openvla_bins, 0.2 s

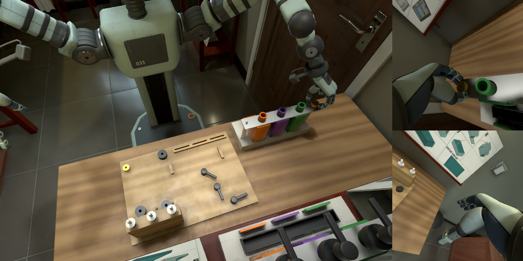R -405 -8 492, 4 54 84, -1 84 -54, 81, tips 13 -10 103, 18 89 104, 3 90 105, -11 90 102. L 408 -94 760, 2 53 85, -83 -46 31, 26, tips 12 -20 104, 20 -59 105, 5 -59 105, -8 -34 55. Base. Camera 1536, -3 -54 -84

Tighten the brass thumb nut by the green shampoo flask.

128 128 128 128 128 128 255 128 128 128 128 128 128 128 128 128 128 128 128 128 128 128 127 98 78 63 128 126 128 128 131 128 128 130 128 128 128 128 128 128 128
